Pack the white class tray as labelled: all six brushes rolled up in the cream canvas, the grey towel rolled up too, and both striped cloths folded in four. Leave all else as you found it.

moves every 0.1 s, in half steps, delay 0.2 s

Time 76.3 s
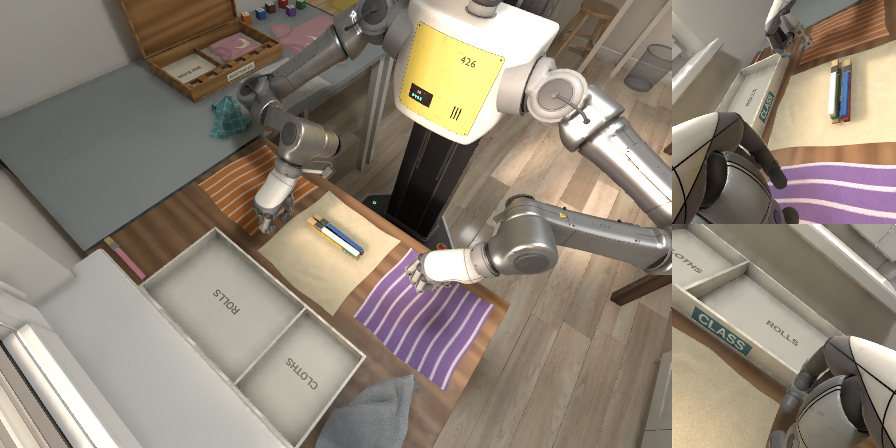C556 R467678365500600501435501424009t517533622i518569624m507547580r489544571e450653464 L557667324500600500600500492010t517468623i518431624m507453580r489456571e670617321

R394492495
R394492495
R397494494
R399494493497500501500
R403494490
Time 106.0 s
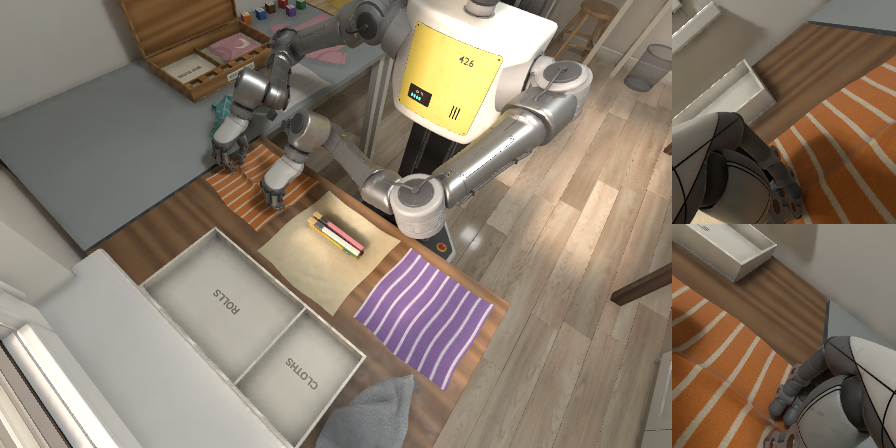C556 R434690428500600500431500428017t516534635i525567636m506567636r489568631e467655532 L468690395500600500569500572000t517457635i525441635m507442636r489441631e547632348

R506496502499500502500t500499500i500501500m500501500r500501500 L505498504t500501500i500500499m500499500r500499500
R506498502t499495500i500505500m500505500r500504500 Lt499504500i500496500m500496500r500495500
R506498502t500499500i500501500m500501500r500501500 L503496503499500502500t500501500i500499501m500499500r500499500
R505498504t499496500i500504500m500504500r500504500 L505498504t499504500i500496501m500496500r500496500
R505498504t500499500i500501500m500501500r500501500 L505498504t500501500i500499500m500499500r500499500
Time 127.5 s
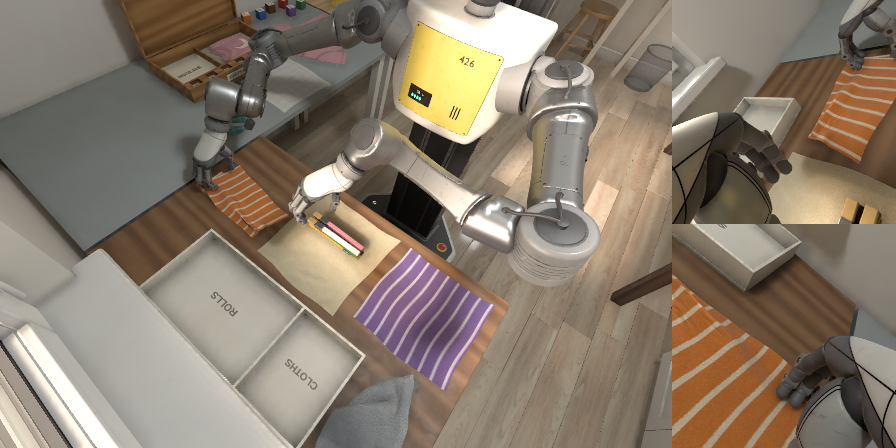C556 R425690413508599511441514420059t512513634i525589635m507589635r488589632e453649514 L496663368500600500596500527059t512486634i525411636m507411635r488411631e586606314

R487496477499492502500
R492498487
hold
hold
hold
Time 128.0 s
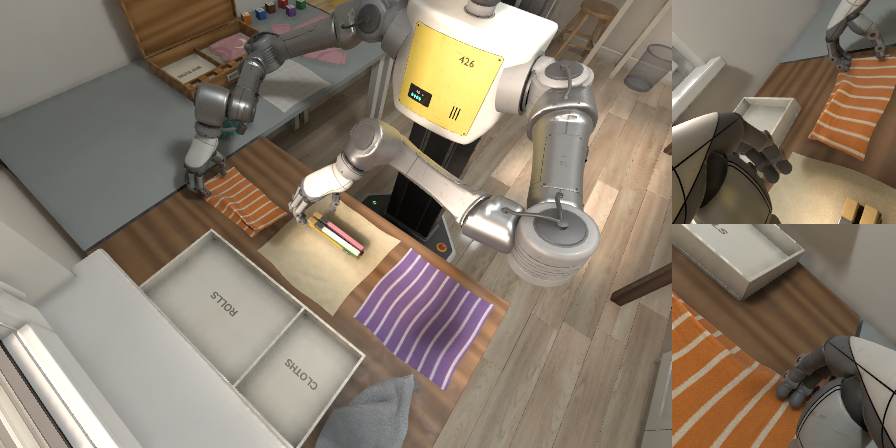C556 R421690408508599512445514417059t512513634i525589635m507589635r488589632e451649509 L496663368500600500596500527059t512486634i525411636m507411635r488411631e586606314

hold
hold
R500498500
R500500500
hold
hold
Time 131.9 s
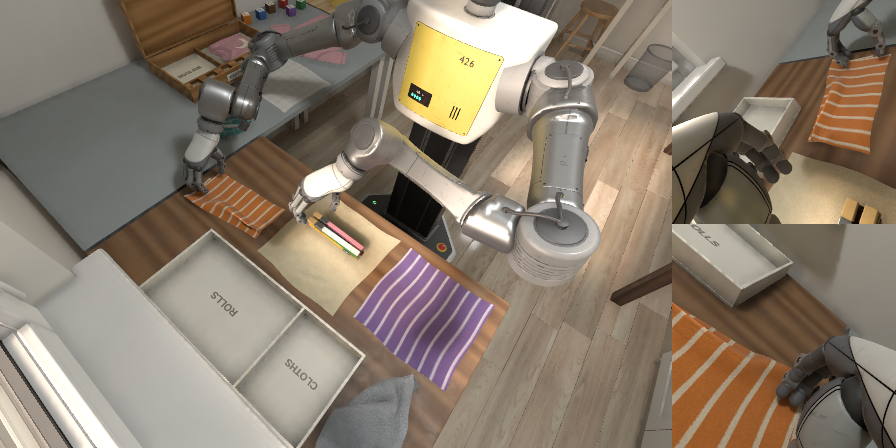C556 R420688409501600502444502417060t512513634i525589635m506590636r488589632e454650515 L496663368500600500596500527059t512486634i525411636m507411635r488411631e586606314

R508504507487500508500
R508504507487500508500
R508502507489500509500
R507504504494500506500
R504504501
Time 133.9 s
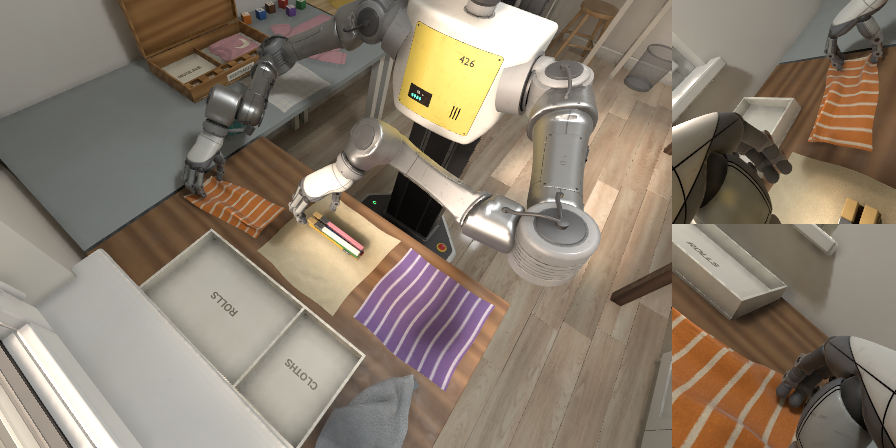C556 R419691406493599488450486414059t513513634i525589635m506589636r488589632e458655518 L496663368500600500596500527059t512486634i525411636m507411635r488411631e586606314

R501500498
hold
hold
R502490501505500497500 L491504508499490502500
R503480503510500495500t500500501 L479508514499482502500
R505478504511500493500t500499500 L471510518500478500500e451506522
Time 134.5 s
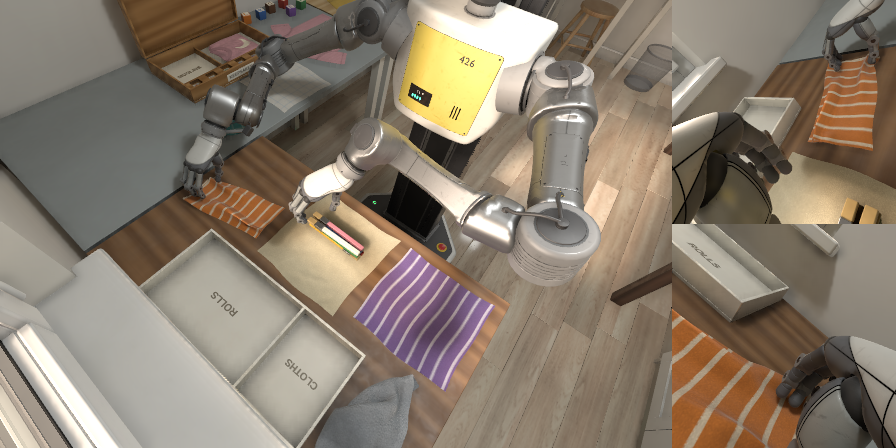C556 R419690405494599490451489414059t513514634i525589635m506589636r488589632e457654517 L495664369500600500596500529059t512486634i525411636m507411635r488411631e584607314

R506482506511500493500 L470510520500476500500e445508528
R509488511510500495500 L465512522500476500500e441514533
R513492517510500495500 L458514526501476498500
R518496523511502493500 L448520531501474498500
R521498526511502493500 L441520533501474498500
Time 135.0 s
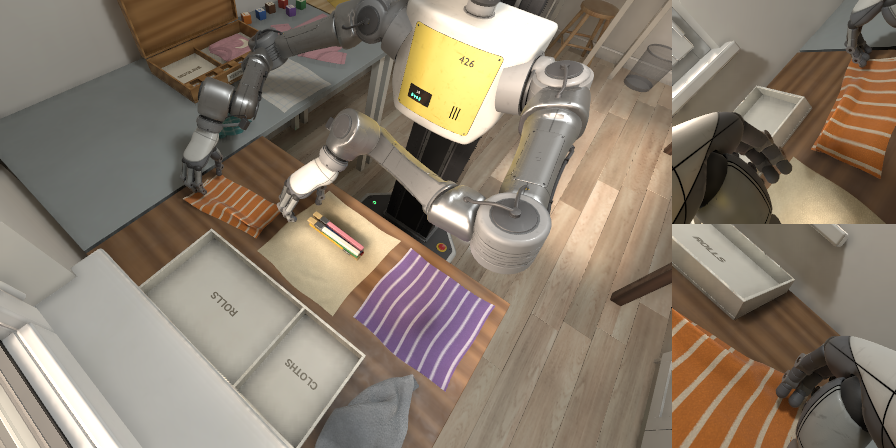C556 R420687408500600500450500413060t512513634i525589635m506589636r488589632e453648515 L485668374501600501587499550059t512486634i525411636m507411635r488411631e569610322

R522498530510502495500 L440522535503474497500
R523496533510502495500 L441524533503474497500
R526498531510502495500 L447526529503476497500e443514559
R525498527508502496500 L452526526503478497500
R518496523505502497500 L462526519503482499500
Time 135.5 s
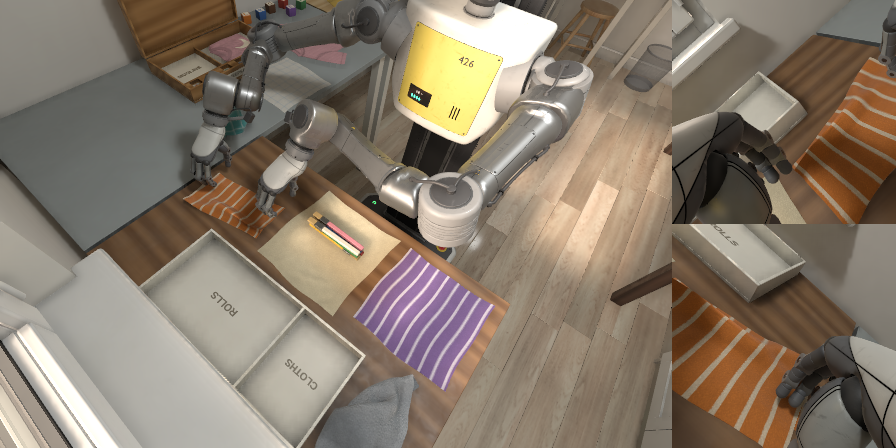C556 R426687416506599509449511415060t512513634i525589635m506589636r488589632e453644520 L469674383505600504572494569059t512486634i525411636m507411635r488411631e551616338

R515498518503502497500 L475526513503484499500
R511500510 L487530506503486499500
R508504507 L495534503502488501500
R507508504 L500534500502490501500
R505508504 L499532502502492501500
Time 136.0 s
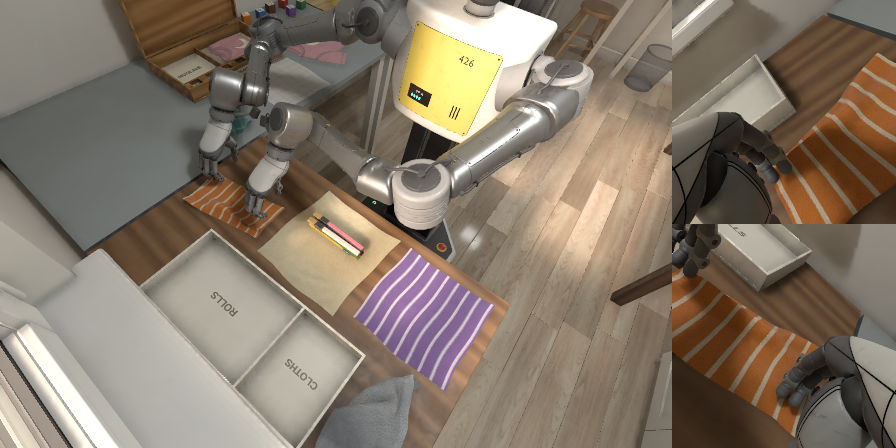C556 R429687421508599512448514416060t512513634i525589635m506589636r488589632e454643523 L462683387506599508561490579059t512486634i525411636m507411635r488411631e545621347

R505508504 L500528500500494500500
R504506501 L500518500
R501502496 L501508498
R497498491 L499502496
R492496485 L497498491
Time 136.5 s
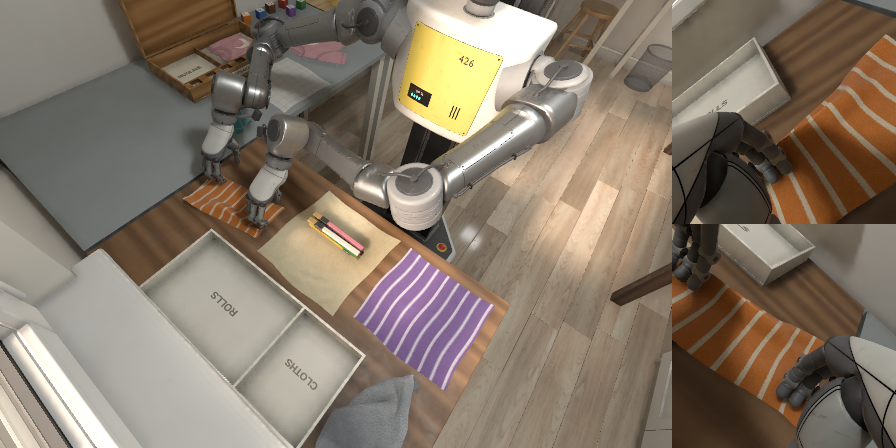C556 R430690421508599512448514416060t512513634i525589635m506589636r488589632e455644523 L461689387506599509557489582059t512486634i525411636m507411635r488411631e544626350

R488498479 L495498488
R484498472 L494498487
R481498467 L492498485e497494501
R481496462 L492496485e498490499
R479496462 L491496482
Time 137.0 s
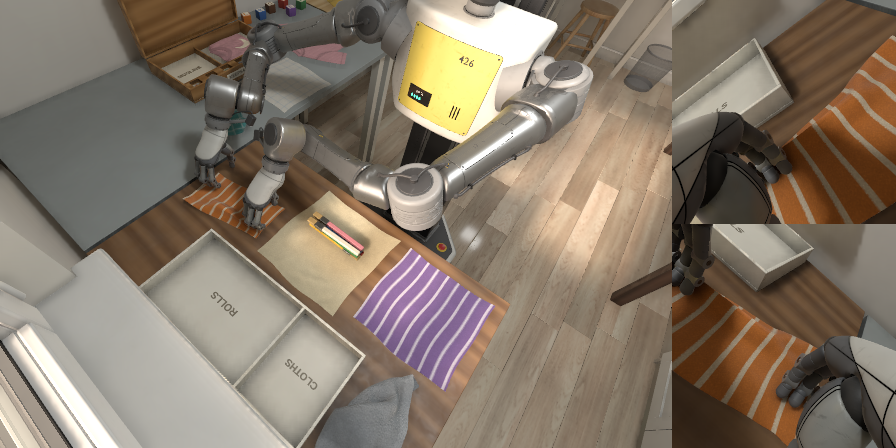C556 R425690414508599512448514416060t512513634i525589635m506589636r488589632e452646516 L459690383506599509557489581059t512486634i525411636m507411635r488411631e544625349

R477496461 L491498482
R477498461 L490498484
R479498462 L492498485
R480496464 L494496486
R483496469 L494498487
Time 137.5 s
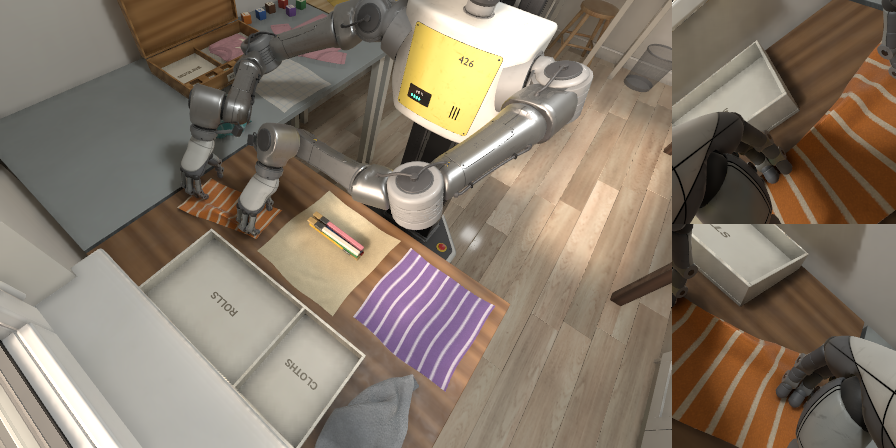C556 R419690404508599512448515416060t512513634i525589635m506589636r488589632e449648504 L456690379506599509557489581059t512486634i525411636m507411635r488411631e544624349

R487498475 L495498490
R492498480 L498498493
R494496487 L499496496
R496492494 L501492498499504502500
R497486501497500501500 L501488503499510502500
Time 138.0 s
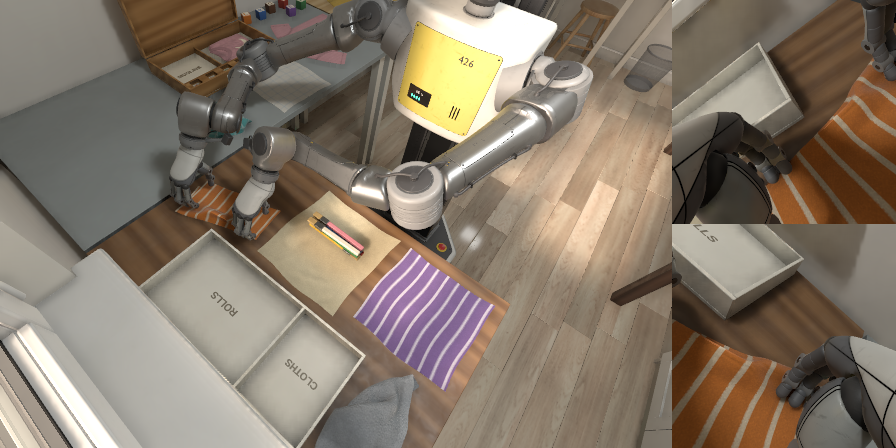C556 R415690397508599512448514416060t512513634i525589635m506589636r488589632e447648497 L454690376506599509557489582059t512486634i525411636m507411635r488411631e544624349

R496480505497500503500 L503480505497518503500
R496474507494500504500 L503474505497524503500
R493468508494500504500 L500470506496528505500
R493470508495500503500 L501470509496528505500e505476485
R498480506 L503480505497516503500
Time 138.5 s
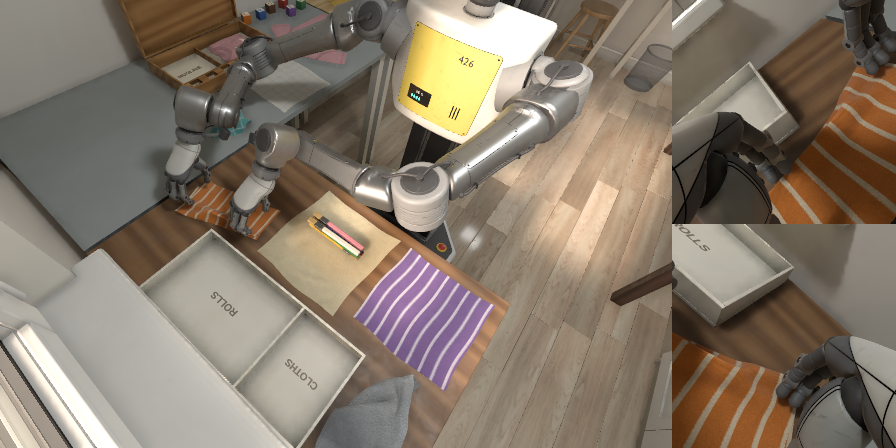C556 R413684398505600509448510415060t512513634i525589635m506589636r488589632e447646499 L453684377505600505571493570059t512486634i525411636m507411635r488411631e546621346

R501492503
hold
hold
hold
hold
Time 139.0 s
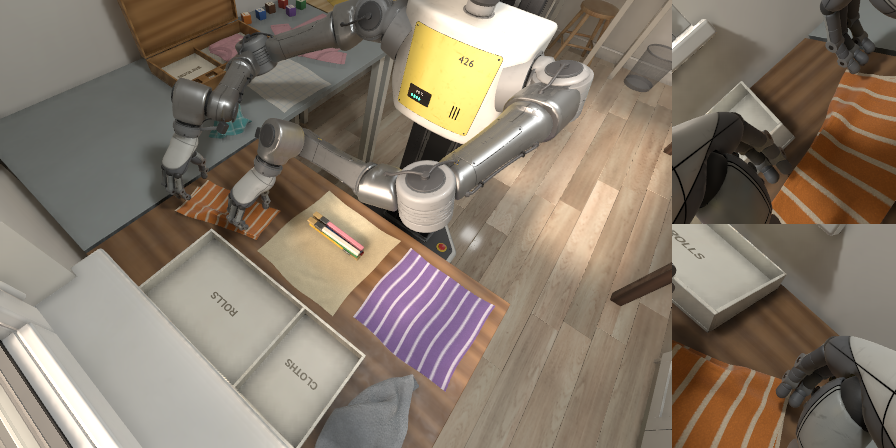C556 R412682398505600507448509415060t512513634i525589635m506589636r488589632e446645500 L453682378504600503576495565059t512486634i525411636m507411635r488411631e546618344

R499498504497486503500t501503500i500496500m500496499r500497500 L504496501500502500500
R496500507494472504500i500498500m500498499r500494500
R495502509493466502500t501511499i499494500m500496499r500494500 L502498501500500500500
R496502507493468502500t500502500i500498500m500498500r500499500
R494500506493470502500t500502500i500495500m500496500r500497500 L503498499
R496502507495472503500t500503500i500495500m500496500r500494500
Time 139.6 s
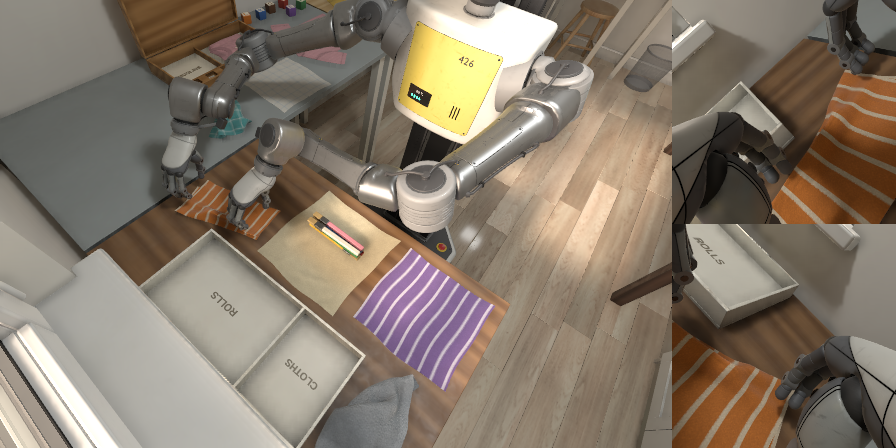C556 R410683400502600504465505406049t514520634i525584635m506585635r488584632e446643504 L453682378504600503576495565059t512486634i525411636m507411635r488411631e546618344

R496504505495476503500m500496500
R496504505496478501500i500495500m500496500r500494500
R496502505496480501500t501503500i500496500m500496500
R499502504496482501500t500503500i500496500m500496500r500497500
R501504504496486499500t501503500m500496500
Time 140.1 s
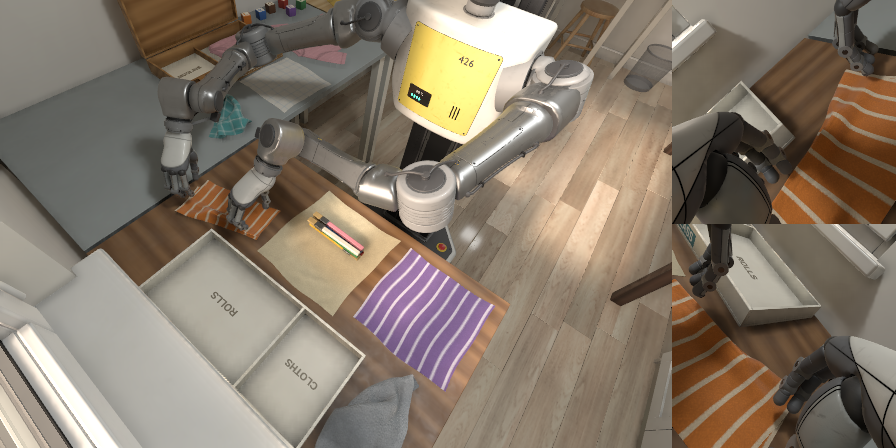C556 R408684401500600499489499401039t514523634i525577635m506579635r488577632e446641506 L453682378504600503576495565059t512486634i525411636m507411635r488411631e547618344

R499504504498490499500m500500501
R499504502498492499500t501509498i500495499m500498500
R502506501t500501500i500499500m500498500
R502506501t500503500i500498500
R504506501t500509498i499495499m500496499
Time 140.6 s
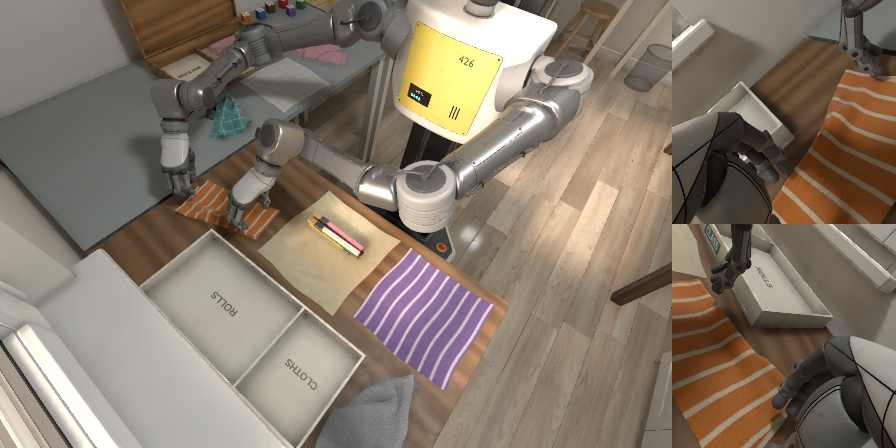C556 R408686401500600497500497400027t515530633i525572635m506575635r488575632e446641506 L453682378504600503576495565059t512486634i525411636m507411635r488411631e547618344

R504506501t500499500i500501500m500499500
R502506501t499496501m500501500
R502508501
R502508501
R504504501
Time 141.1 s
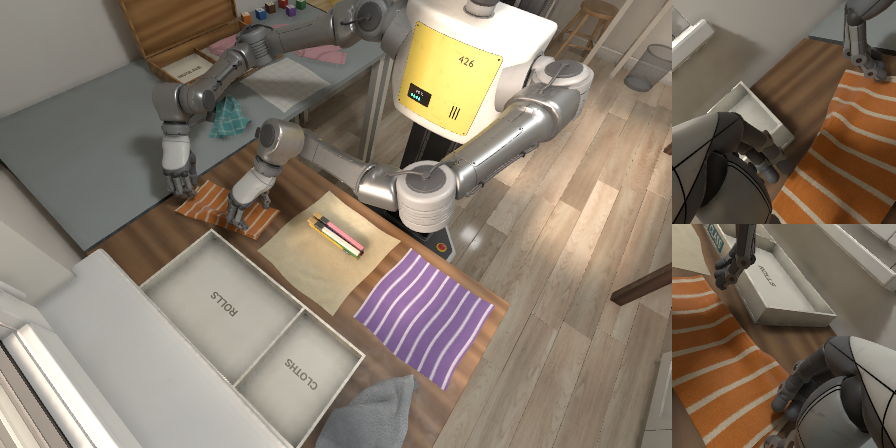C556 R407689402501600497500497400027t515529634i525572635m506573635r488575632e446642506 L453682378504600503576495565059t512486634i525411636m507411635r488411631e547618344

Rt500499500
hold
hold
R503500499
R505502497
R505504497499498502500
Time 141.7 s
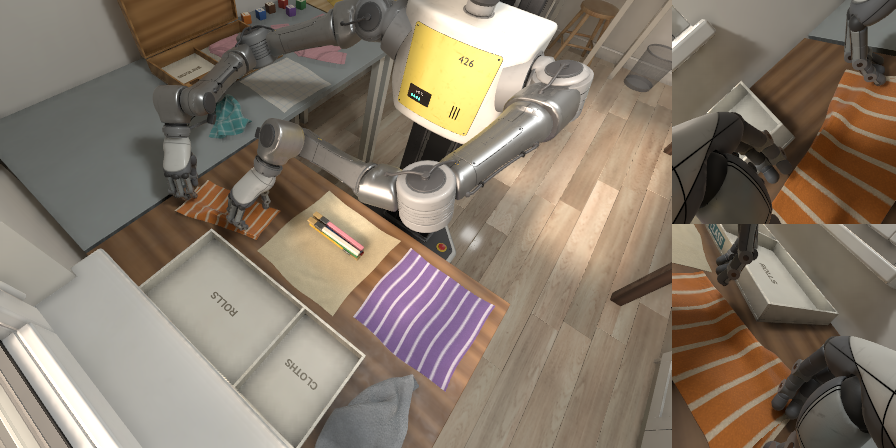C556 R408690402500600497500497400030t515528634i525573635m506574635r488575632e447642506 L453682378504600503576495565059t512486634i525411636m507411635r488411631e547618344

R505504497
R504504499500500500500
R504504499
hold
hold
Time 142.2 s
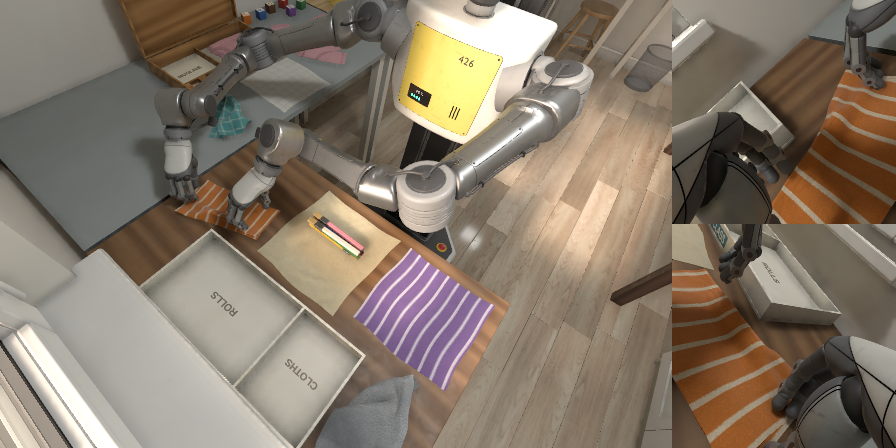C556 R408692401500600496501496400030t515528634i525573635m506574635r488575632e447643505 L453682378504600503576495565059t512486634i525411636m507411635r488411631e547618344

hold
R504502499500502500500t500498500i500502500m500501500r500501500
R503500497500504500500t499497500i500503500m500503500r500502500
R503500497500506500500t499496500i500504500r500503500
R503500497500506500500t499496501
R503500497500506500500t499495501i500503501m500503501r500503500
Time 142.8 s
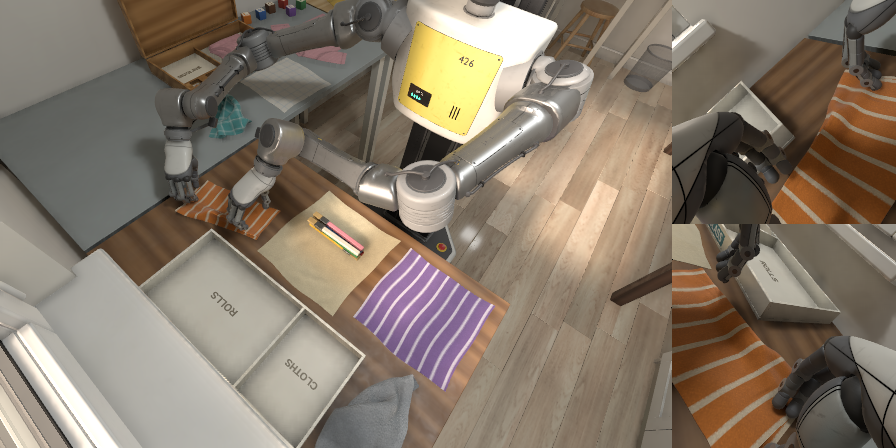C556 R408692400500600497498497400034t514525634i525576635m506576635r488577632e447644505 L453682378504600503576495565059t512486634i525411636m507411635r488411631e547618344

R501500496500506500500
R501502496500506500500t499494500i500503500m500503500r500503500
R501502496t499496500i500500499m500501500r500501500
R501502496500504500500t499494500i500503500m500504500r500503500
R503502499500506500500t499496500i500502500m500502500r500501500
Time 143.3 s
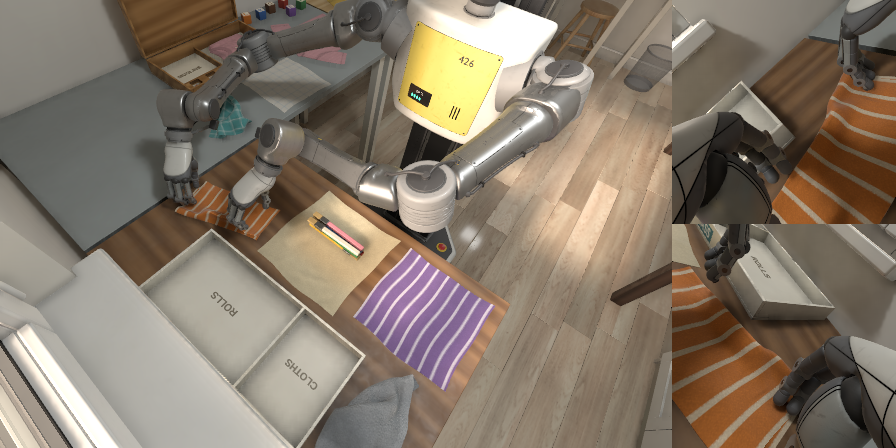C556 R408692399500600497493497400042t514521634i525579635m506579635r488580632e447644504 L453682378504600503576495565059t512486634i525411636m507411635r488411631e547618344

R503502499t499494499i500504500m500505500r500503500
R501502498500504500500t499496500i500502500r500501500
R501500496500506500500t499494500i500504500m500507500r500504500
R501500496i500502500
R501500496500504500500t499493499i500504500m500507500r500504500
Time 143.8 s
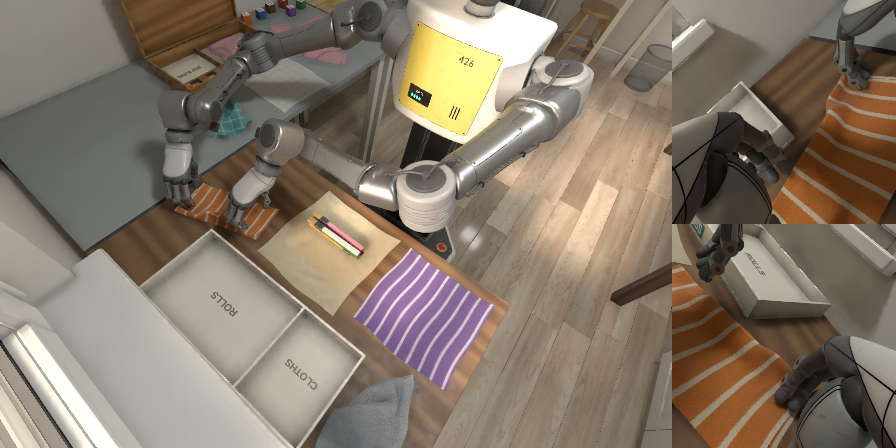C556 R408692398500600498489498401051t513516634i525583635m506584635r488584632e447645503 L453682378504600503576495565059t512486634i525411636m507411635r488411631e547618344

R501500496
R501500496499504502500t499493499i500504500m500506500r500504500
R501500496t499495500i500504500
R503500499500502500500t499497501m500503501
Rt500500501i500499500m500502501r500499500
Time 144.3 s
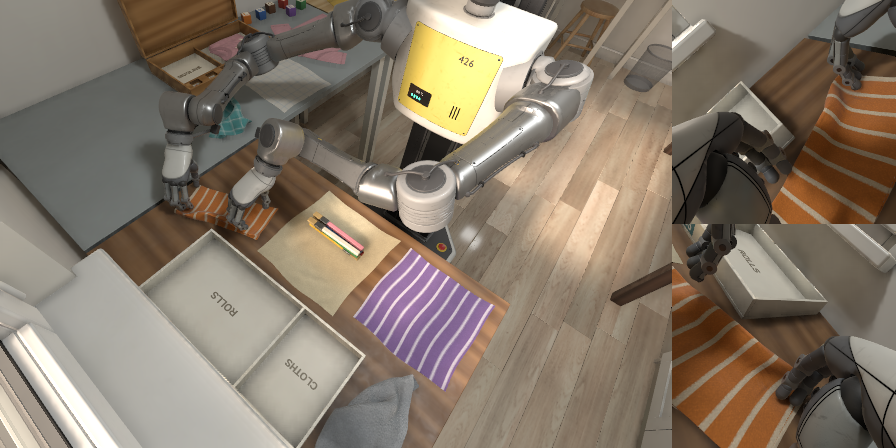C556 R407692397500600497486497401064t512509633i525588635m507592635r488589632e447646502 L453682378504600503576495565059t512486634i525411636m507411635r488411631e547618344

Rt500508500i500495500m500498500r500495500
Rt501515500i500491500m500496500
R502500501t501520498i499490499m500494499
Rt501514499m500494500r500496500
Rt500506499i500495499m500494500r500493500
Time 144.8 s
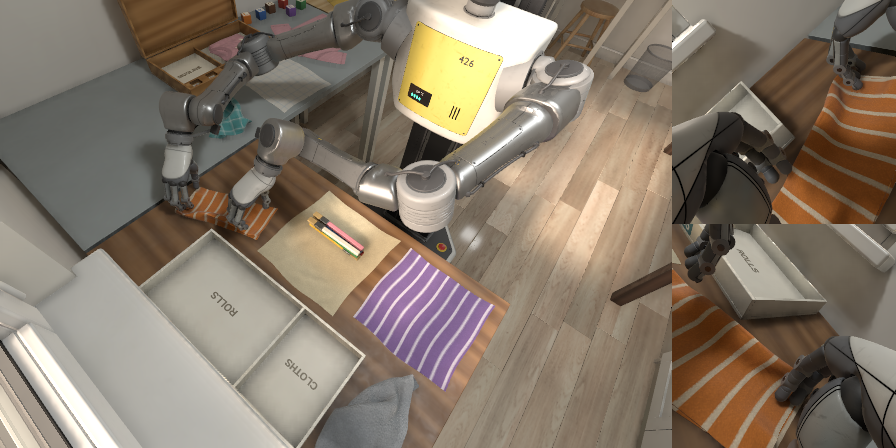C556 R408692397500600498485498401047t514521634i524581635m506589635r488585632e447646502 L453682378504600503576495565059t512486634i525411636m507411635r488411631e547618344

Rt499500500i500497500m500495500r500492500
Rt499498501
Rt499497501i500500501m500497501r500496499
hold
Ri501500500m500498500r500497500
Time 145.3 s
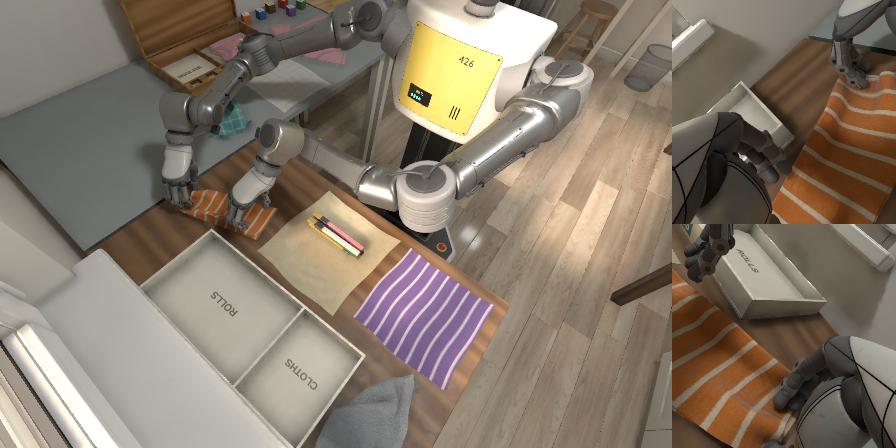C556 R408692397500600497485497401037t515526634i524576635m506582635r488575631e447646502 L453682378504600503576495565059t512486634i525411636m507411635r488411631e547618344

Ri501499500m500498500
R501498503
R501492503t499498500 L504496501500504500500
R502484501m500499500r500499500 L503496503499508502500i500501500m500501500r500501500
R502476501 L503496503499510502500
R502474501t500497500i500505500r500508500 L504496501499512502500
R502474501t499494500i500509500m500504500r500510500 L504496501499514502500t500499500
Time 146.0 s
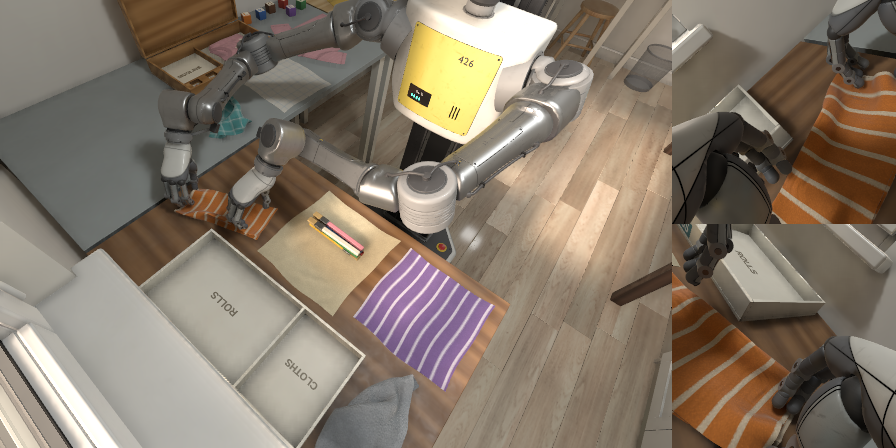C556 R407689397500600498485498401038t514524634i525575635m506580635r488573631e447645503 L453682378504600503579495561059t512487634i525412636m507412635r488411631e547618343

R501474503502502501500t499491500i500511500m500507500r500511500 L503496503499516502500
R499474508502504501500t499492500i500509500m500508500r500510500 L501494503499518502500
R499472516502504501500 L499494504499518502500
R498470527501506498500m500503500 L496492505499520502500i500501500
R495468536501510498500t500499500 L496492507499524502500
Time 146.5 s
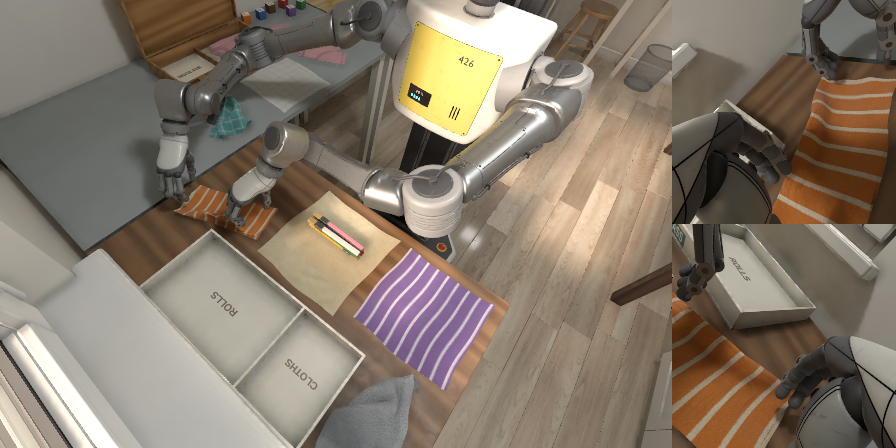C556 R407683399499600499483499401058t513514634i525588635m506588635r488588632e446641504 L453681379503600501588497548058t513486634i525412636m507412635r488412631e549617341

R492468544502512501500 L493492508499526502500
R493468548502512501500 L491492510499526502500r500501500
R494470551500514500500 L491492510499526502500m500501500e498486499
R497472549500512500500 L491494510501528503500
R502476545503510499500 L489496509501526503500
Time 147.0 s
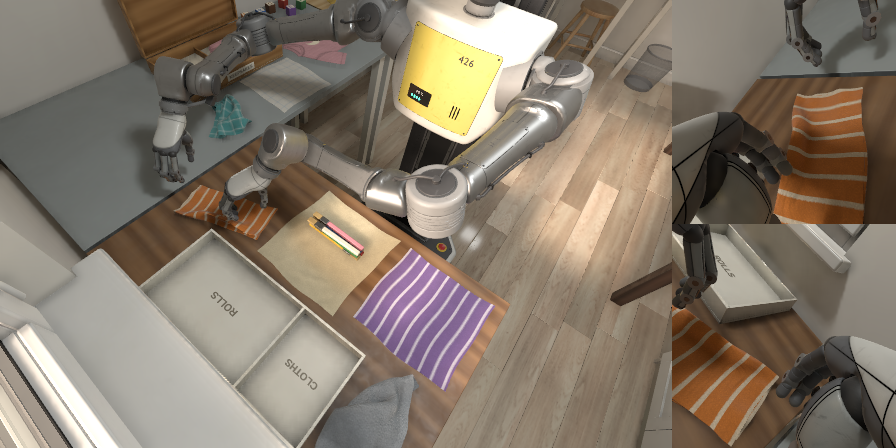C556 R404675411500600499472499404060t512513634i525589635m506589635r488589632e447635515 L450679381502600500597499525057t513486634i525413636m507412635r488412631e550615340

R505478542503510499500 L489496509501526503500
R509482537500508500500 L484498510499526504500
R512484535500506500500 L480498508499526504500
R516484537500506500500 L477502512501528503500
R519486538500506500500 L474504510501530503500
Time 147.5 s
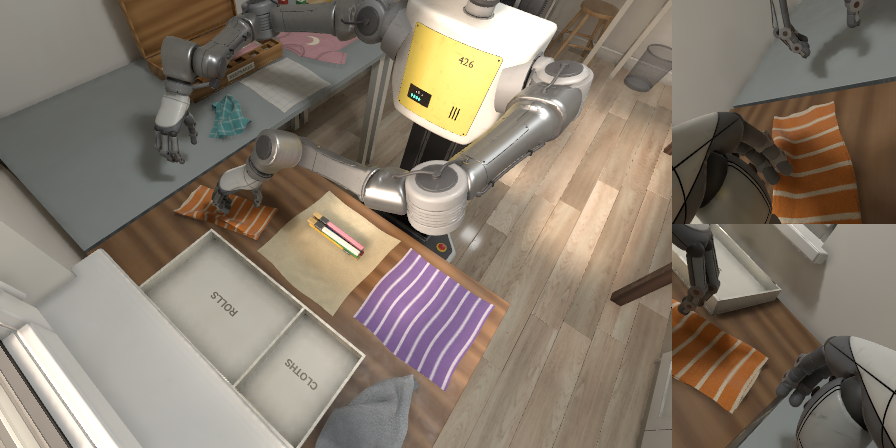C556 R405670422500600500464500407060t512513634i525589635m506589635r488589632e450628526 L445679383500600499600500500057t513486634i525413636m507413635r488412631e548613340

R519488538502506501500 L470506509501530503500
R519488538503506499500 L470506507501526504500
R519488533501504498500 L472506508501524504500
R518490529500502500500 L477506505501520503500e479498531
R514492521500502500500 L484506505499514502500e483500528
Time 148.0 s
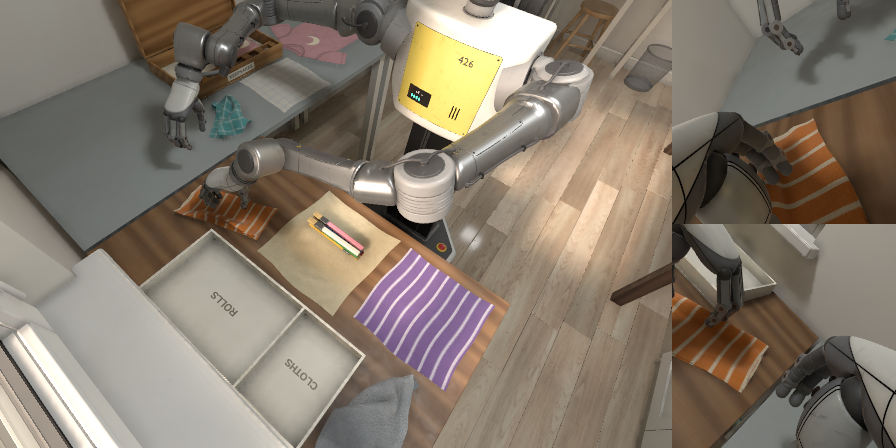C556 R410667432500600500459500409060t512513634i525589635m506589635r488589632e455622536 L437682386498600501596503474057t513486634i525413636m507413635r488412631e543612347

R512496514500502500500 L491508503499508502500e484506522
R510498509 L497510501
R506498506 L503510499500502500500
R505496504 L504512499
R505498504 L504512501
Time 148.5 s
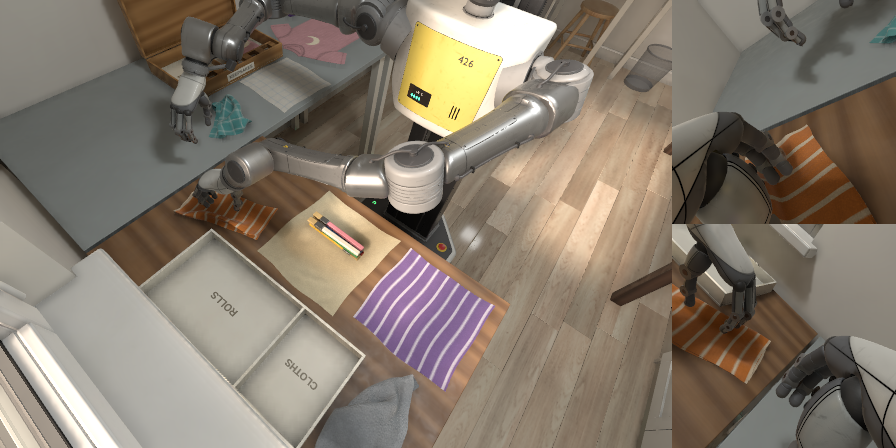C556 R412666436500600500458500409060t512513634i525589635m506589635r488589632e457620540 L434684386497600501594503466057t513486634i525413636m507413635r488412631e541613351

R505498504 L504512501
L504512501
hold
hold
L503500499
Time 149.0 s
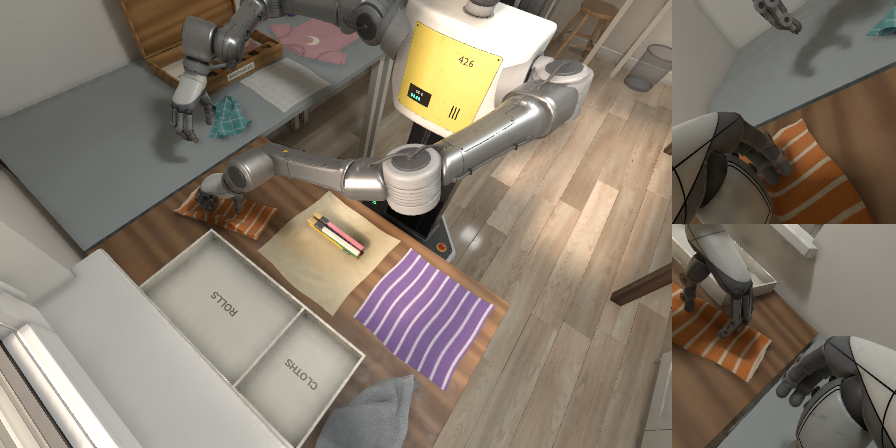C556 R412666436500600500458500409060t512513634i525589635m506589635r488589632e457620540 L434688387497600501594503466057t513486634i525413636m507413635r488412631e541615352

L504504499
L504508501
L504510499
L504508499
L504506501
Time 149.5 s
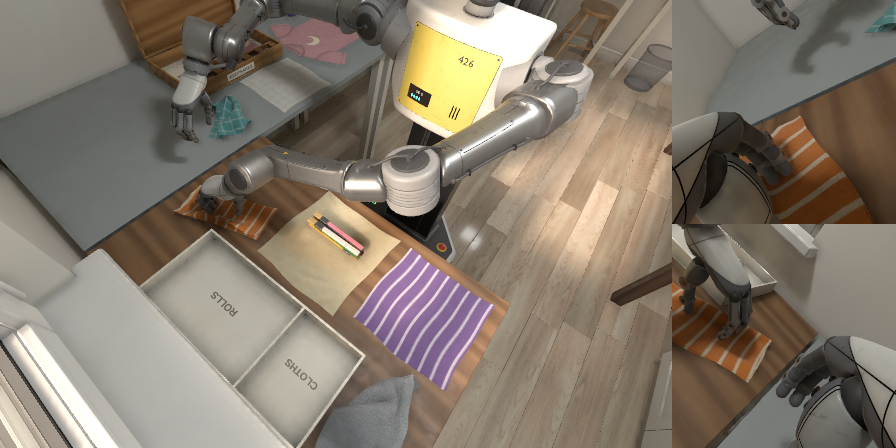C556 R412666436500600500458500409060t512513634i525589635m506589635r488589632e457620540 L434690386497600501594503466057t513486634i525413636m507413635r488412631e541617352

L504506501
L504504501
L504504501t500499500
hold
hold
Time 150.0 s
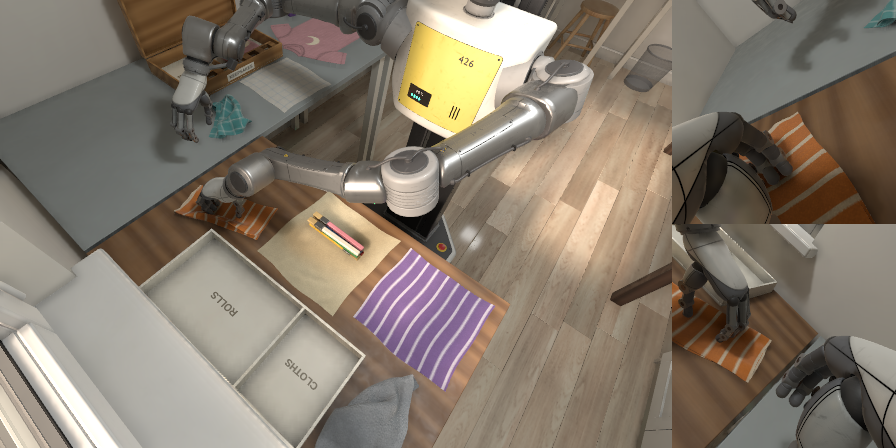C556 R412666436500600500458500409060t512513634i525589635m506589635r488589632e457620540 L434691386497600501594503466056t513486634i525413636m507413635r488412631e541618352

L504504501501500503500t501497500i500503500m500503500r500503500
Lt501490499i500505499m500503499r500506500
Lt502479497i499511499m500506499r500506500
Lt503469493i499516497m500509498r500505500
Lt502474493i499515497m500509498r500505500
L502500501501500503500t501483495i499512498m500510499r500507500
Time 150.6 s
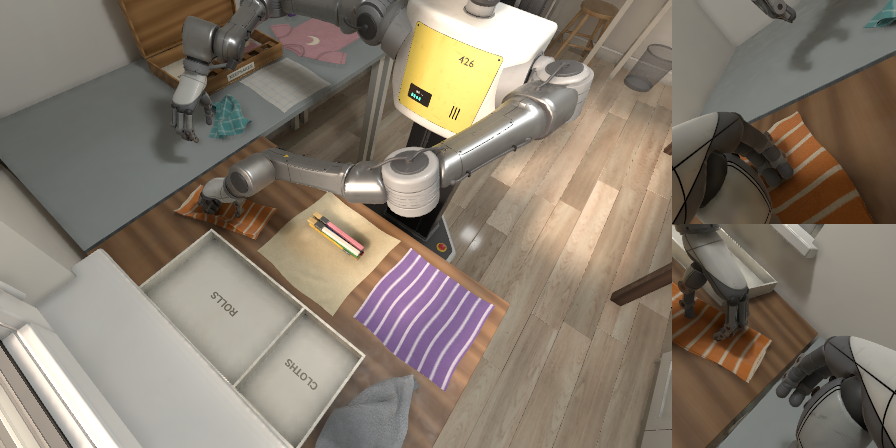C556 R412666436500600500458500409060t512513634i525589635m506589635r488589632e457620540 L434692386497600501594503466036t515472633i524422635m507418635r489418632e541618352

L504498501t499494499i500507499m500507500r500508500
Lt498500501m500506500r500507500
Lt498503502i500502500r500506500
L504500499499500502500t498504503i500501501m500502501r500506500
Lt498504502
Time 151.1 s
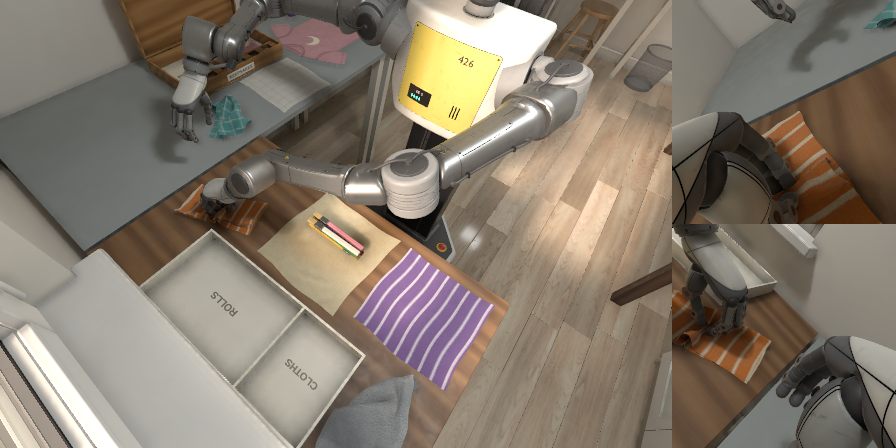C556 R412666436500600500458500409060t512513634i525589635m506589635r488589632e457620540 L434692386496600502594504466004t518454628i524435633m507431633r489429632e541619352

Lt499500501i500501501m500502501r500504500
L504500501502500501500t499495499i500504500m500504500r500503500
L504500501501500503500t500493498i500505499m500504499r500503500
Lt500488495i499508497m500506498r500503499
L504500499501500503500t500487495i499509497m500506498
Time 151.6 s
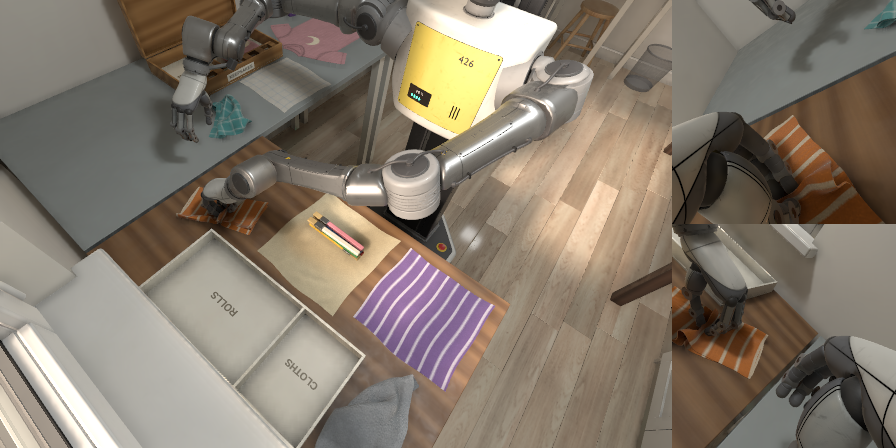C556 R412666436500600500458500409060t512513634i525589635m506589635r488589632e457620540 L434692386495600502594506466004t518455631i524437634m507434634r489435632e542619351

Lt500486494i499510496m500506498r500502500
L504500499501498503500t500486494i499511496m499506498
L504502499t500486494m499507498r500502500
L504502499501500503500t500486494
Lt501485494i499512496m500507498
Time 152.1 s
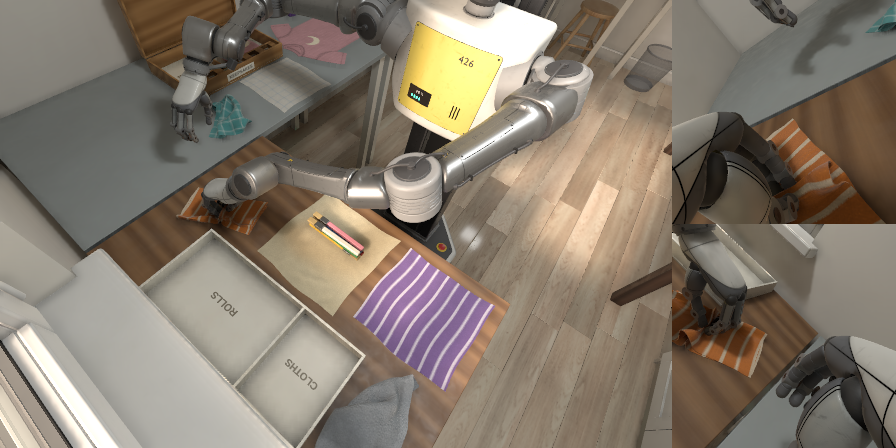C556 R412666436500600500458500409060t512513634i525589635m506589635r488589632e457620540 L434692386492600503594508467000t518452630i524437634m506435634r489438632e543620350

L504502499501500503500t501485494r500502500
Lt501485493i499513495m500508497
Lt501484493r500502500
Lt501484493
Lt501484493i498513495
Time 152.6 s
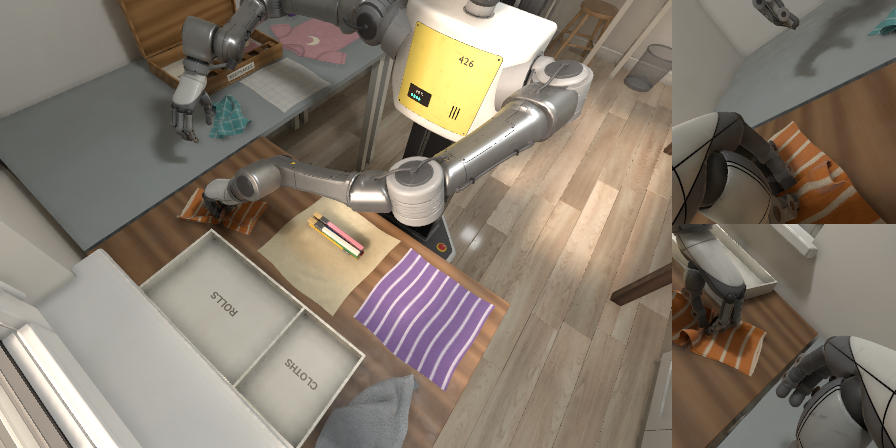C556 R412666436500600500458500409060t512513634i525589635m506589635r488589632e457620540 L434692386490599504594511467000t518452630i525438634m506436635r489440632e543621349

Lt501484493m500509497
Lt501484493
Lt501484493i498514495
Lt501484493r500501500
Lt501484493
L504502501499500502500t501486495i498512496
L506500502t500488495i498511496m499508497
L504498499501500503500t500493498i498508498m500506498r500499500
L504498499501500503500t499503501i499502499m500502499r500496500
L504496501t498513503i500495500m500496500r500492499
